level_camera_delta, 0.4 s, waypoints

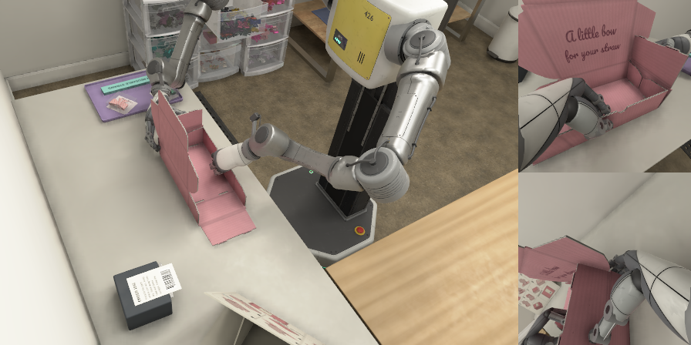R -165 1009 1027, 69 19 -70, -69 45 -56, 104, tips 8 -16 129, 25 121 130, 6 115 133, -12 122 126. L -2 1043 945, -13 87 47, 91 -9 41, 0, tips 17 -40 134, 25 -53 134, 6 -53 133, -11 -52 130. Base. Camera 1095, 8 75 66, 99 -11 0

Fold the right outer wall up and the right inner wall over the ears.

R501498490507513498500t502501501i500499500m500492501r500498500 L500511500499500500501t504468485i496513494m500504498r500501500 B500500500
